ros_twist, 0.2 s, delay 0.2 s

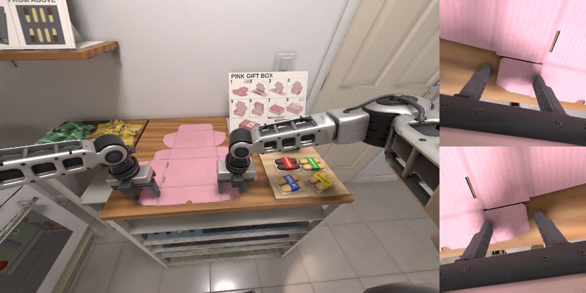R 389 -104 14, 1 5 -100, -10 -99 -5, 70. L 419 187 14, 0 -6 -100, -11 -99 6, 70. Base. Head -10 42. Camera 120 -14 464, 73 -13 -67, -17 -98 0

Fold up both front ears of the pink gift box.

right_twist: {linear: {x: 0.008, y: 0.053, z: 0.017}, angular: {x: 0.00, y: 0.00, z: 0.00}}
right_gripper: {position: 0.070}
left_twist: {linear: {x: -0.003, y: -0.052, z: 0.016}, angular: {x: 0.00, y: 0.00, z: 0.00}}
left_gripper: {position: 0.070}
cmd_vel: {linear: {x: 0.000, y: 0.000}, angular: {z: 0.00}}
head: {pan: 0.00, tilt: 0.00}
